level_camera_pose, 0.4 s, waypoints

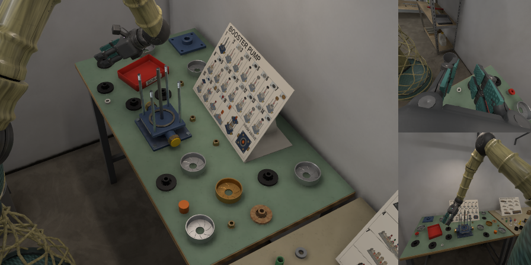R -315 872 1218, -80 56 21, 26 0 97, 36. Base. Camera 1112, 0 71 70, 100 0 0
R421718554420556521526500597036 B500500500

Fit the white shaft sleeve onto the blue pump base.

R414724555437556554565500576036 B500500499
